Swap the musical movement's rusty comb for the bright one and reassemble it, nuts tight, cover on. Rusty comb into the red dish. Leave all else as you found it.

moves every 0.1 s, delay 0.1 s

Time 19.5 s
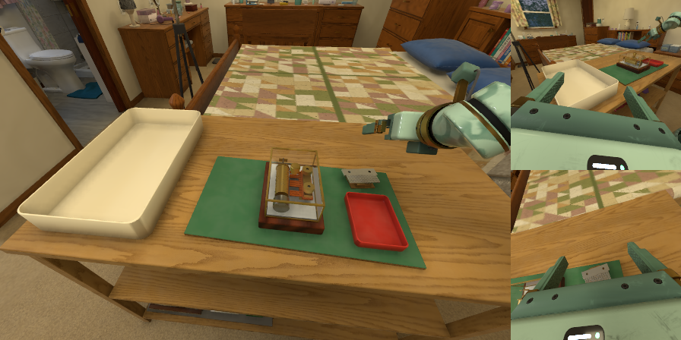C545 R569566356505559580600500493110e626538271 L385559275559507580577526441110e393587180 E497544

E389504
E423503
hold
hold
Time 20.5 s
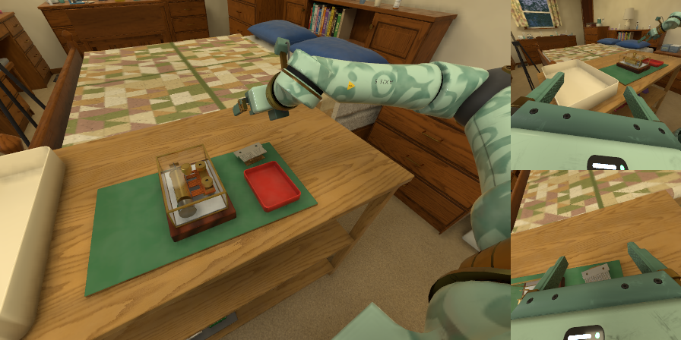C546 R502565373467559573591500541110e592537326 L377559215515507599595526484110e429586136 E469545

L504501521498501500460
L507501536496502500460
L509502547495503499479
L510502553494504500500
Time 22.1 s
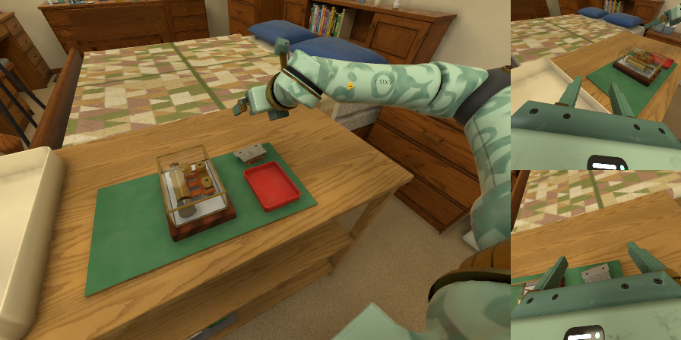C546 R502565374467559573591500541110e592537326 L393563287531532589591517462050e381561167 E469545

L535502544493505500500
L540502543493504500500
L544502538493504500500
L547503533492504500500
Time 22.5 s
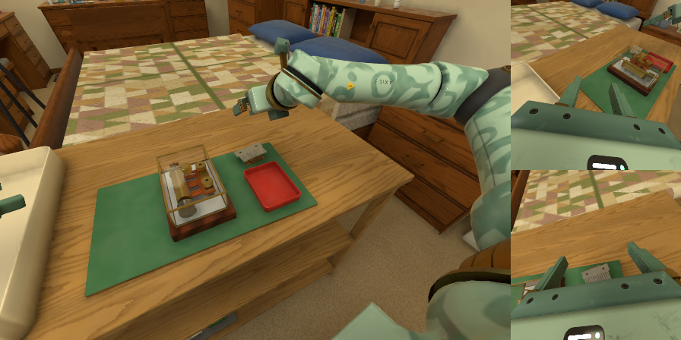C546 R502565373467560573591500541110e592537326 L406564304537540584589512455050e378568190 E469545

L550503527492504500500
L553503523493504500500
L554503518494504500500
L555502515494504500500
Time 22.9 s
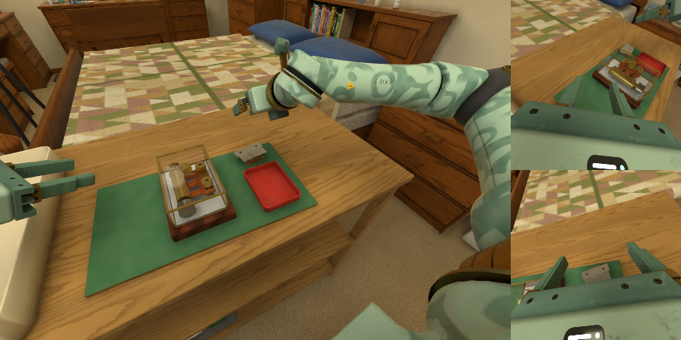C546 R502565373467560573591500541110e592537326 L426565316542549577586507449050e381569212 E469545

L555502511494504500500
L554502508494503500500
L543502505495502500500
L529501503497502499500
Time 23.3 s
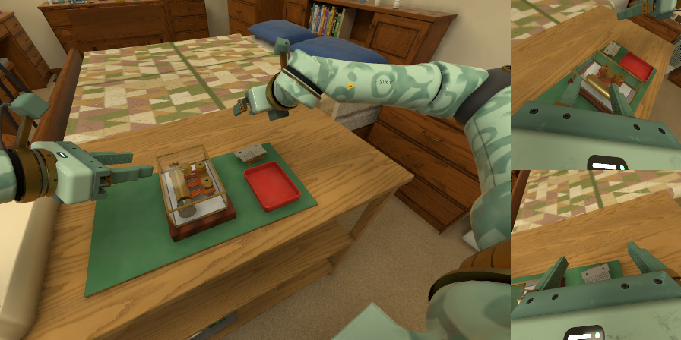C546 R502565373467560573591500541110e592537326 L449567321545556570583502444050e387568229 E469545

L516500502
L506499500499501500500
L501499499
L500499499500500500500
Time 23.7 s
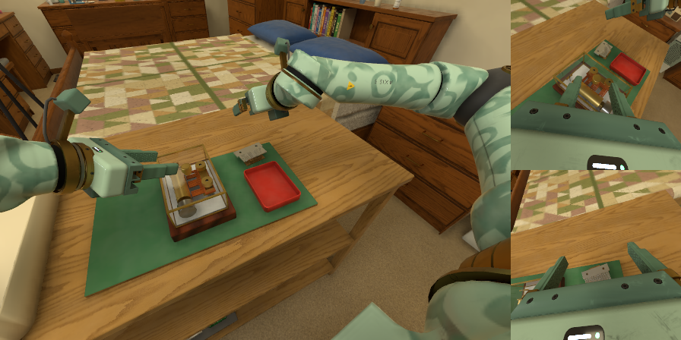C546 R502565373467560573591500541110e592537326 L457567322547558567582500443050e391568235 E469545

hold
hold
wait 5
L505506504
L509512509
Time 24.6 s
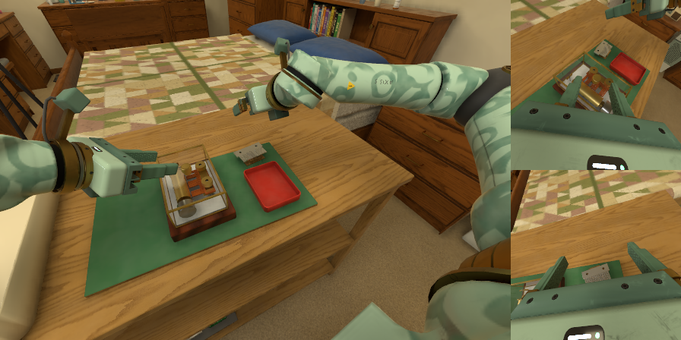C546 R502565373467560573591500541110e592537326 L457567322547558567582500443050e391567235 E469545

L513517512
L512517513
L511515511
L508511509
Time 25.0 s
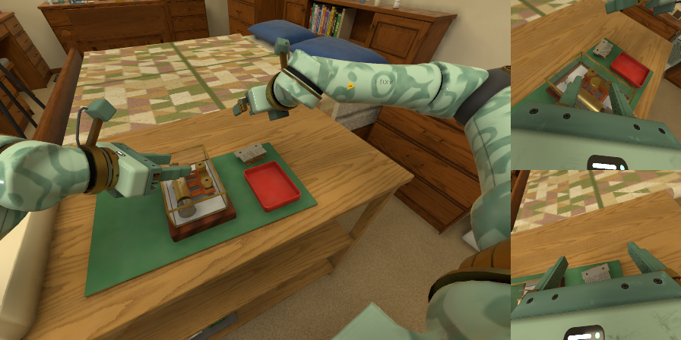C546 R502565373467560573591500541110e592537326 L462573327547558567582500443050e395571238 E469545

L506508507
L506507506
L503504504
L501501501
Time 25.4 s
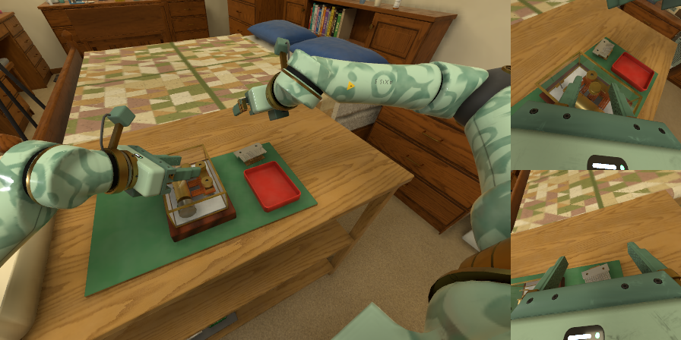C546 R502565373467559573591500541110e592537326 L465578331547558567582500443050e398573240 E469545

hold
L500499499500500500460
L500499499500500500460
L500499499500500500464
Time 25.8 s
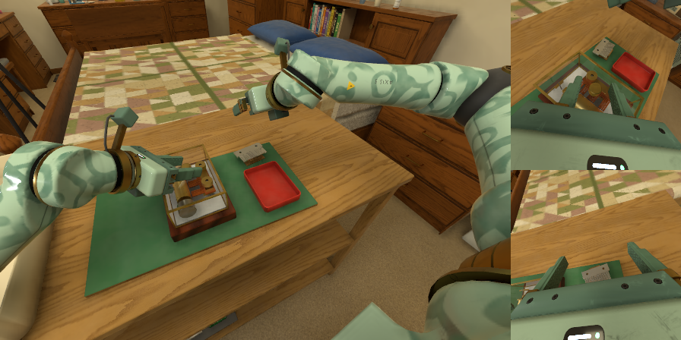C546 R502565373467559573591500541110e592537326 L465578331547558567582500443036e398573241 E469545

hold
hold
L500496500
L500492500
L500486499
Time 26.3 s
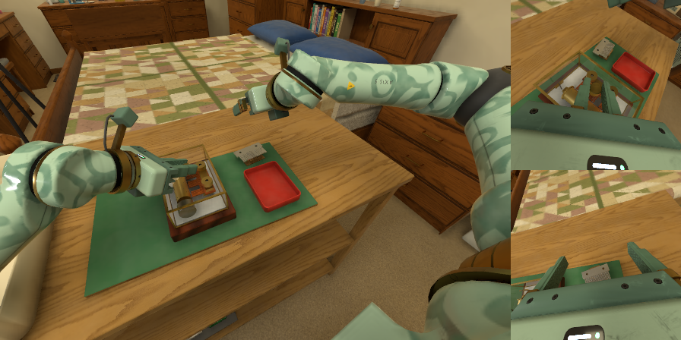C546 R502565373467560573591500541110e592537326 L465578331547558567582500443021e398573241 E469545

L501481499
L500473499501500500500
L500468500
L500467500
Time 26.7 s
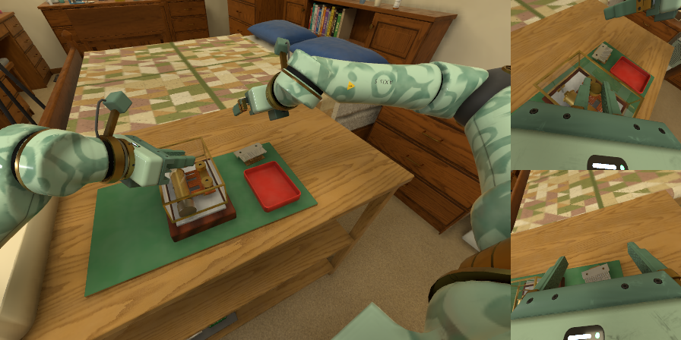C546 R502565373467559573591500541110e592537326 L465570331547558567582500443021e397568243 E469545

L501469500
L500476499
L500484499
L500492499
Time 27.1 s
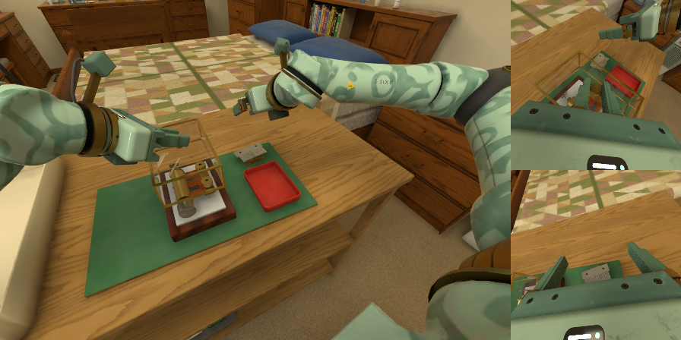C546 R502565373467559573591500541110e592537326 L465558331547558567582500443021e397561246 E469545

hold
hold
R495500494495504503460 L492499496500498500500
R489502489488509506460 L483499493500497500500
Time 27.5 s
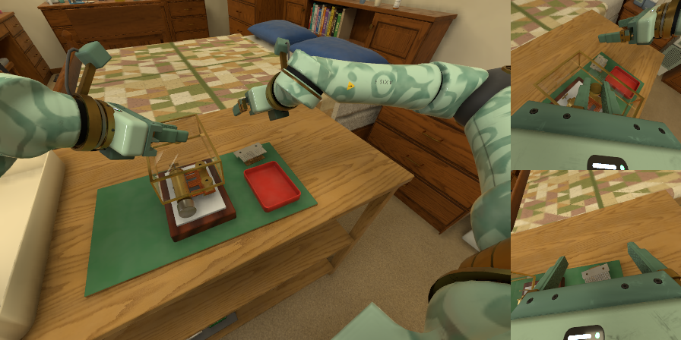C546 R502565373467560573591500541110e592537326 L465557331547557567582500443021e397560246 E469545

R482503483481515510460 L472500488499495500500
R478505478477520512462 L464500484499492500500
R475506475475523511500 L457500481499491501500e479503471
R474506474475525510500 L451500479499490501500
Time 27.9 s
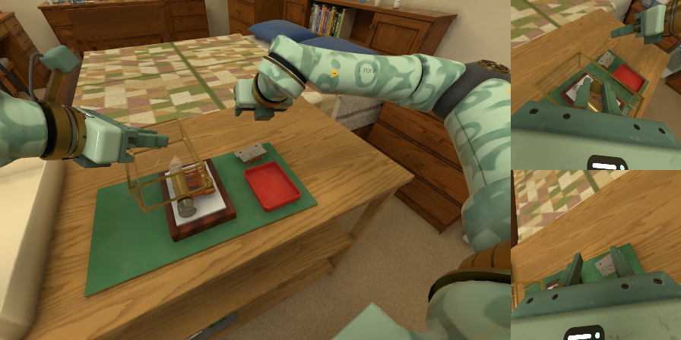C546 R495567367472572563596520520037e582536330 L455557327541558570586500449021e391560239 E469545

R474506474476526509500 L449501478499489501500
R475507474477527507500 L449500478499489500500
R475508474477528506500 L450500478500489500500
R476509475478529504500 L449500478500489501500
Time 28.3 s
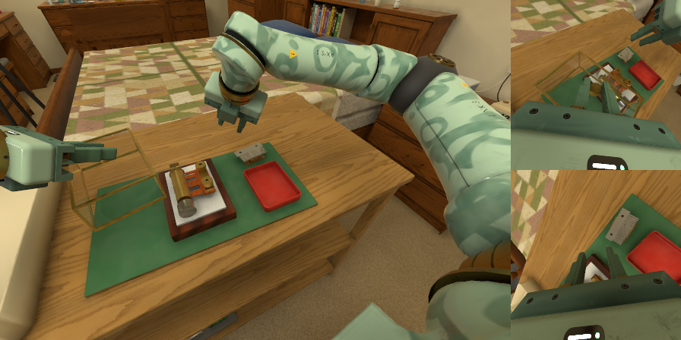C546 R484570356481588543591532474036e565536334 L434557318530559575593500463021e382560224 E469545

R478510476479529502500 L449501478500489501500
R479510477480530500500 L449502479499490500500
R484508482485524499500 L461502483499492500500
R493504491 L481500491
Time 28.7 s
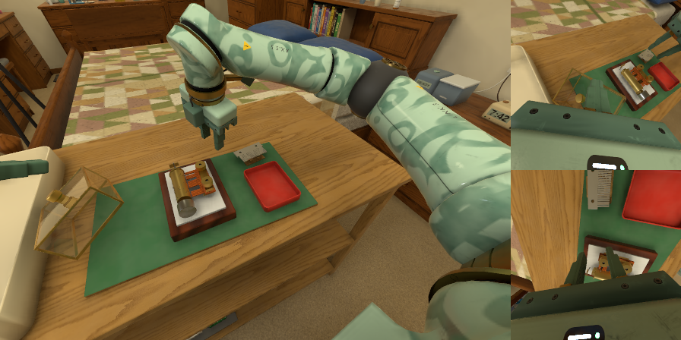C546 R474574346491598519568520430036e549538335 L412558309518560578598500478000e377559207 E469545

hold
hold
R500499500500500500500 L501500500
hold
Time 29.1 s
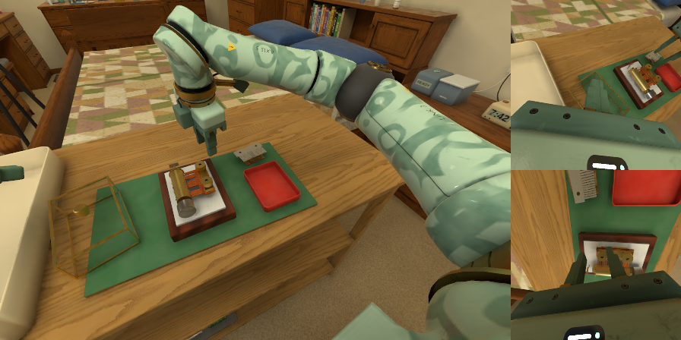C546 R473575344494599514561515422036e546539334 L407558307515560579598500481000e376559204 E469545

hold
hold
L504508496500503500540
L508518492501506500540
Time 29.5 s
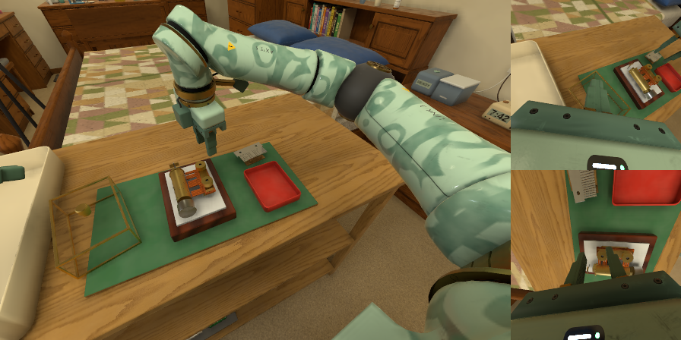C546 R473575344494599514561515422036e546539335 L407558307515560579598500481000e376559204 E469545

L511528488502510499540
L514532486502512499517
L512528487502510500500
L509520491501507500500
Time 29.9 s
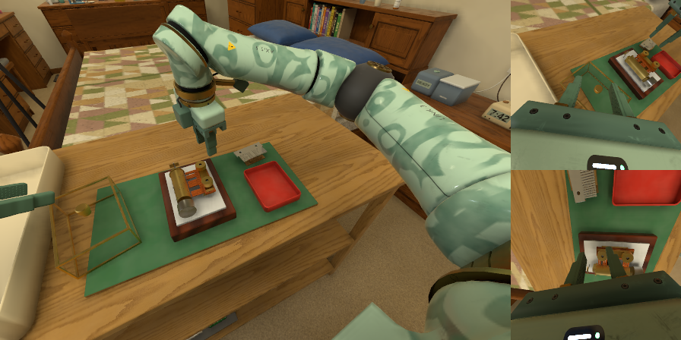C546 R473575344494599514561515422036e546539335 L412569303525558577595500469050e377564197 E469545

L504509495
hold
hold
hold
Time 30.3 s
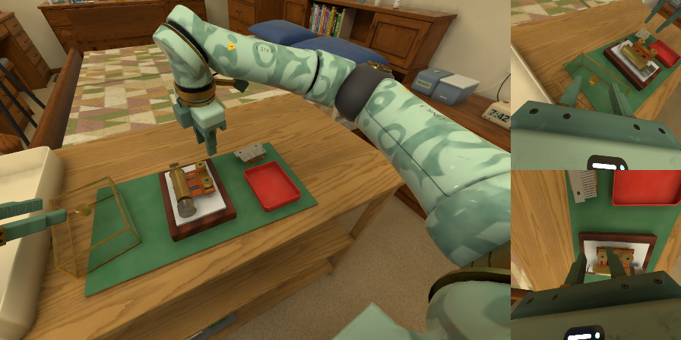C546 R473575344494599514561515422036e546539335 L414574300530558576593500463050e378566193 E469545

hold
L501500500
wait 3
L503509507
L506518514
L507521516500501500500
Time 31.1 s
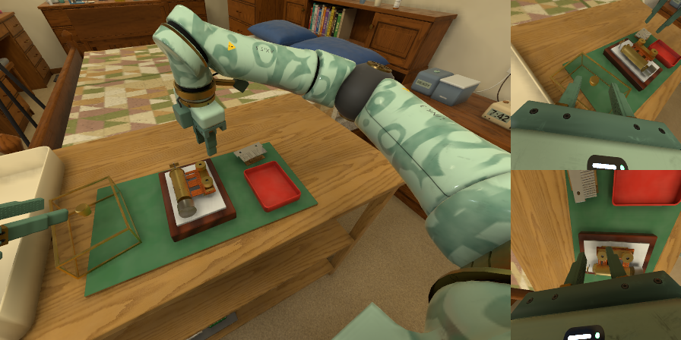C546 R473575344494599514561515422036e546539335 L414575302530558576593500463050e378567194 E469545

L507518515
L506514513
L505511511
L503506506
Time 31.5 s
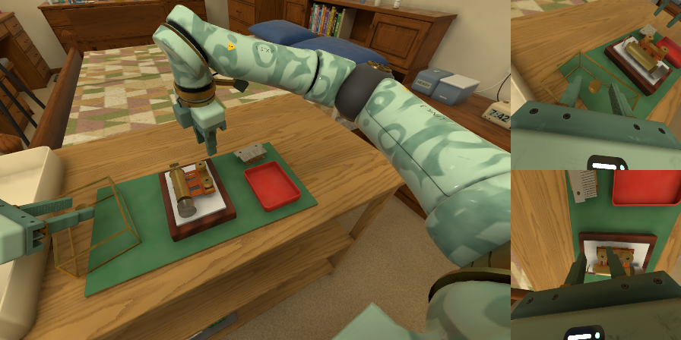C546 R473575344494599514561515422036e546539335 L417583308531558576592500462050e380572200 E469545

hold
hold
L500499499501500500460
L500500500501500500460
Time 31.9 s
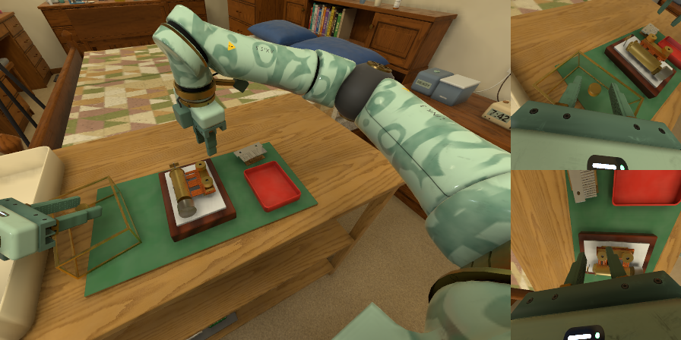C546 R473575344494599514561515422036e546539335 L418585310531558576593500462050e381573201 E469545

L500500500500500500470
hold
L500499500
L500496500
L500493500
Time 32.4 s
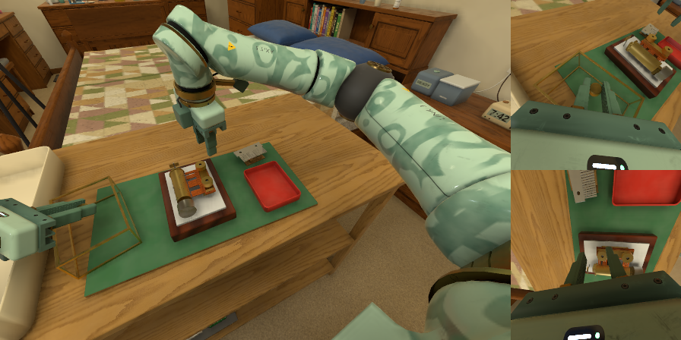C546 R473575344494599514561515422036e546539335 L418585310531557576593500462021e381573201 E469545

L500486500
L501481499
L500473499
L500468499
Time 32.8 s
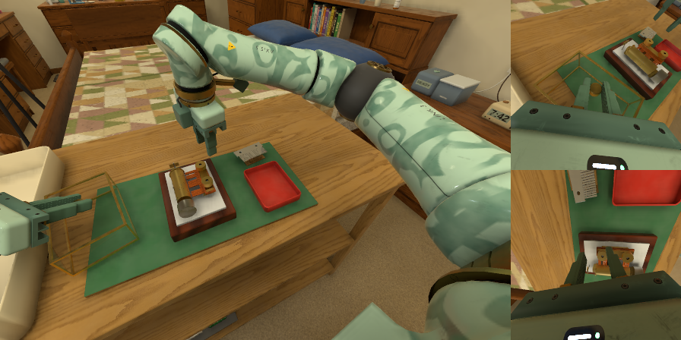C546 R473575344494599514561515422036e546539334 L418580310531558576593500462021e380571202 E469545

L500464500
L501464500
L501467500
L501473500
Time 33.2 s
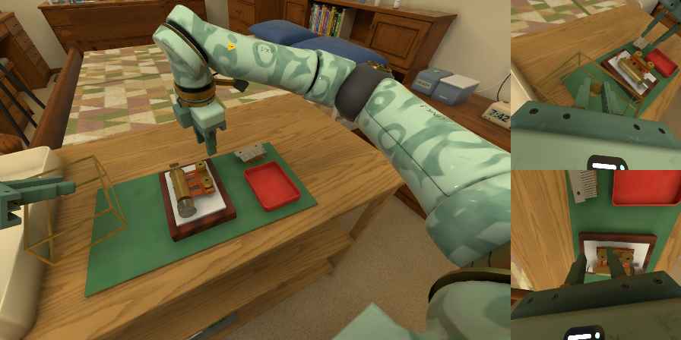C546 R473575344494599514561515422036e546539334 L418567310531558576593500462021e378565206 E469545

L500482499
L500490499
hold
hold
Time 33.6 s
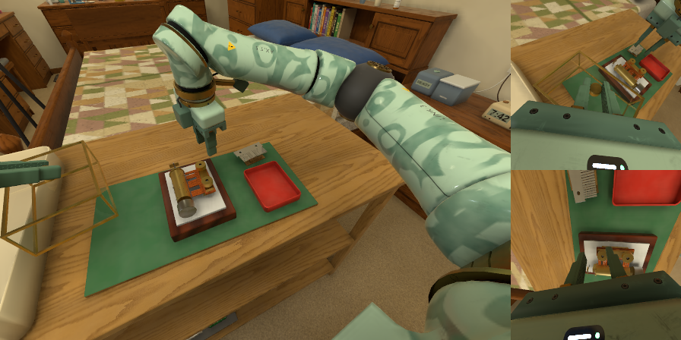C546 R473575344494599514561515422036e546539334 L418559310531558576593500462021e377561208 E469545

hold
R498501496498504500500 L492499496500497500500
R495503493495509499500 L481499492500494500500
R492505490492514498500 L468499486500491500500
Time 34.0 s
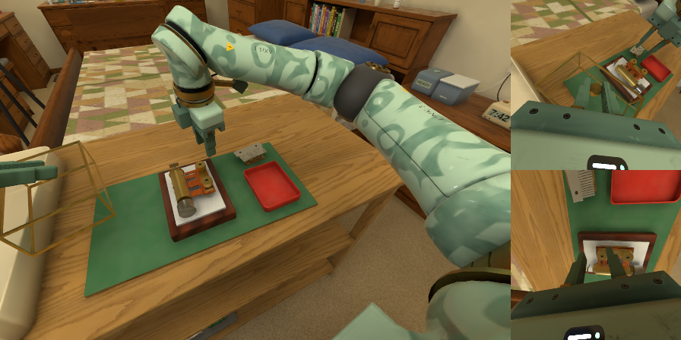C546 R472576343495599512558513419036e545539334 L415559309529558577594500465021e377561207 E469545

R490506488491516498500e484499498 L459499483499489500500
R492505490493514498500e487498498 L452498480499487500500
R495503493495510498500 L449499479500485500500
R498501496497505499500 L448498478500484501500
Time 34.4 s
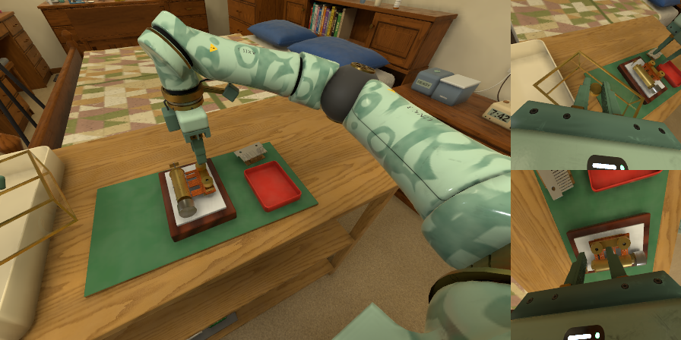C546 R468578339499600502540502409036e540539333 L397559302516558580598500481021e376559196 E469545

L449499478500485501500
L453499480501487500500
L460499483501488500500
L471498488501491500500
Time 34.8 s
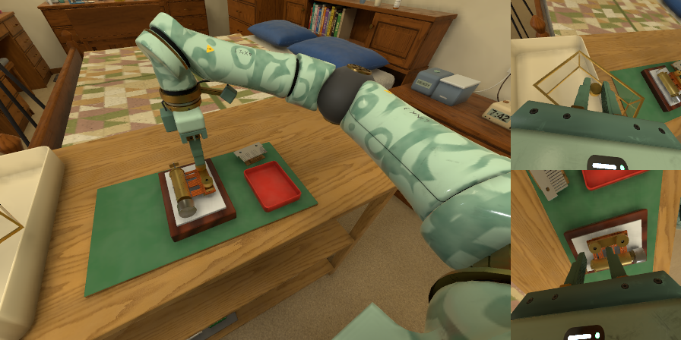C546 R468578339500600500538500408036e538539333 L377559294499558582600500501021e375555183 E469545

L482498492501494500500
L492499496
hold
hold
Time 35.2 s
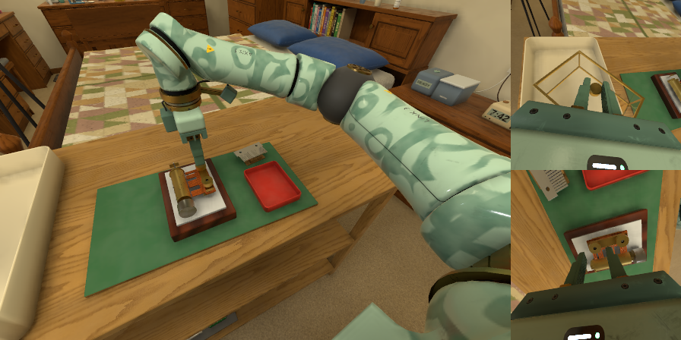C546 R468578339500600500538500408036e538539333 L370559291493557582600500509021e376553178 E469545

hold
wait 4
R500507500500502500500 L501498499
R500513501500505500500
R501516501500506500500
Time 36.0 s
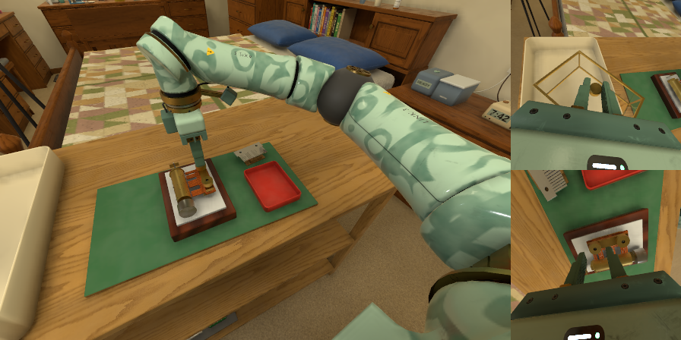C546 R468580339500600500536500407036e538540333 L370559291493557582600500509021e376553178 E469545

R501514500500506500500 L501499500
R501511499500505500500
R500508499500505500500
hold
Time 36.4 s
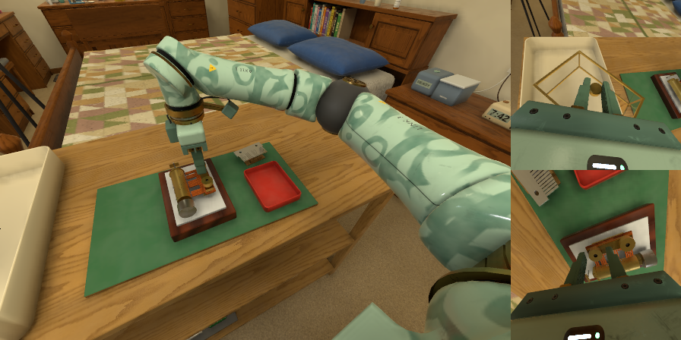C546 R468586339500600500528500404036e538544333 L370559291493557582600500509021e376553178 E469545

hold
hold
R501499500501500500477
hold
hold
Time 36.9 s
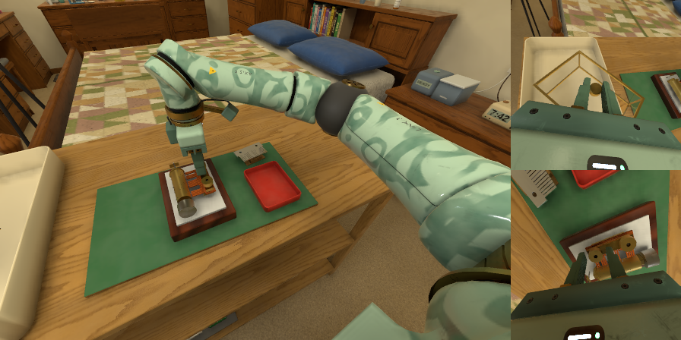C546 R468587339500600500527500404035e538545333 L370559291493557582600500509021e376553178 E469545

hold
R500499499500488500500
R500499499500466500500
R501499499500448500500
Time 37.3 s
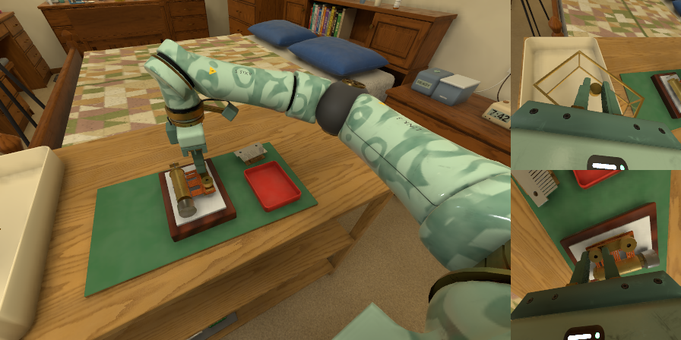C546 R468587339500600500532500405023e538545333 L370559291493557582600500509021e376553178 E469545

R501499499500443500500
R501499499500443500500
R501499499500443500500
R501500499500442500500
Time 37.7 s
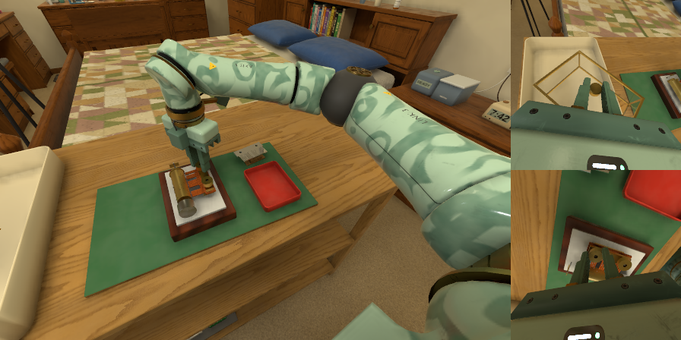C546 R468586339500600500590500456023e540540334 L370559291493557582600500509021e376553178 E469545

R501500500500442500500
R501500500500443500500
R501500500500443500500
R501500499500443500500
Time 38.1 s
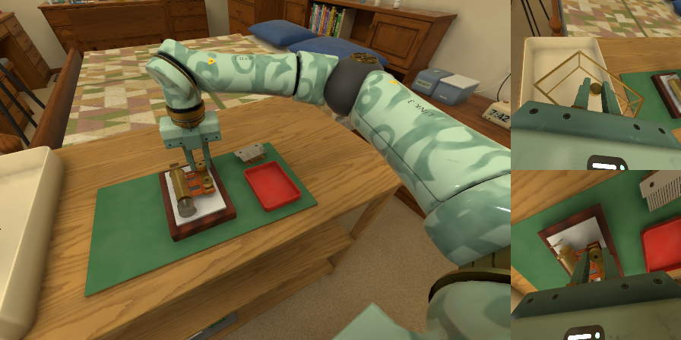C546 R468586339500600500593500537023e540535334 L370559291493557582600500509021e376553178 E469545

R501500499500443500500
R501500499500442500500
R501500499500442500500e499494499
R501500499500442500500
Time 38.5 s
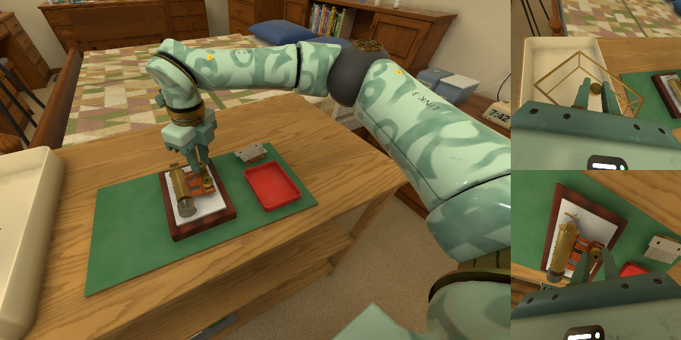C546 R468586339500600500535500594023e540530333 L370559291493557582600500509021e376553178 E469545

R501500499500443500500
R501500499500443500500
R501500499500443500500
R501500499500442500500
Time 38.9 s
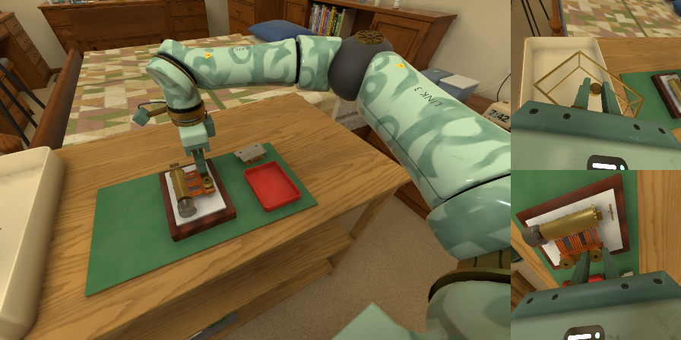C546 R468587340500600500454500589023e540528333 L370559291493557582600500509021e376553178 E469545

R501500499500443500500
R501500499500442500500
R501500499500442500500
R501500499500452500500
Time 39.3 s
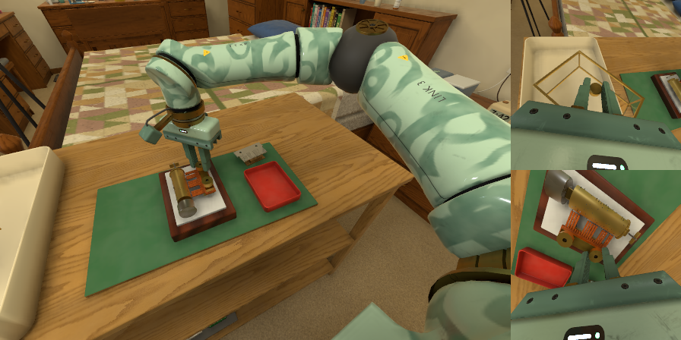C546 R468587340500600500403500525023e539525332 L370559291493557582600500509021e376553178 E469545

R501500499500468500500
R501500499500482500500
hold
hold
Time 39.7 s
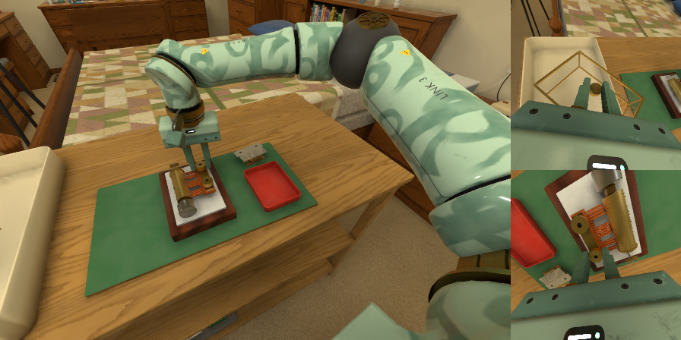C546 R468587340500600500403500474023e539523332 L370559291493557582600500509021e376553178 E469545

hold
R501499499500500500500
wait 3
R501499499500500500500
hold
hold
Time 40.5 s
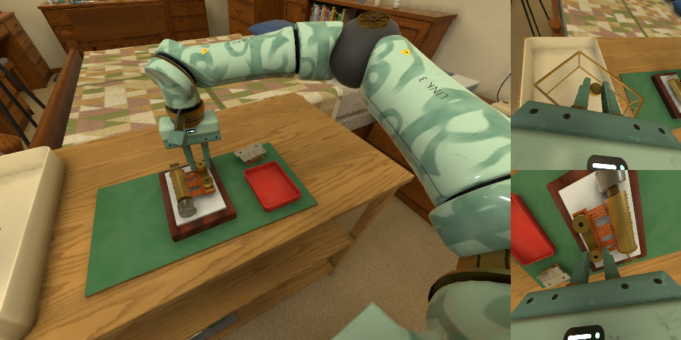C546 R468587339500600500404500472023e539523332 L370559291493557582600500509021e376553178 E469545

hold
R501499499500525500512
R501500499500548500500
R501499500500558500500
R500499500501558500500
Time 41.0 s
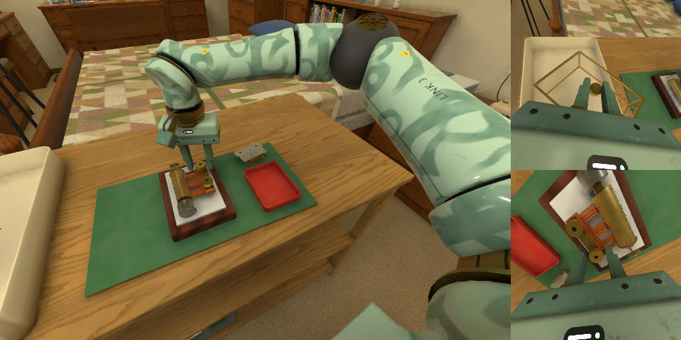C546 R468587339500600500400500504035e539524332 L370559291493557582600500509021e376553178 E469545

R500499500501557500500
R500499499500558500500
R501500499500558501500
R501500500501557500500
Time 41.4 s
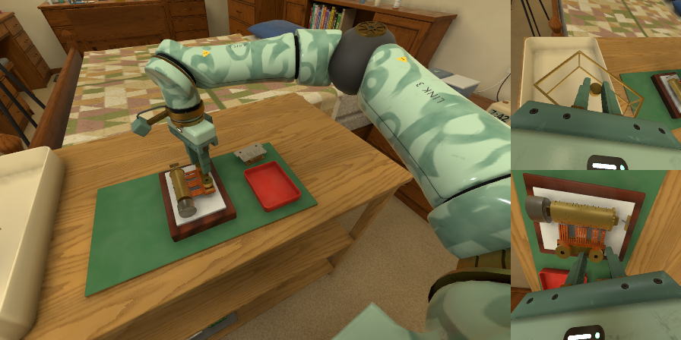C546 R468587339500600500436501577035e539526332 L370559291493557582600500509021e376553178 E469545

R500499500500557500500
R500499499500557500500
R501500499500557500500
R500499499501557500500
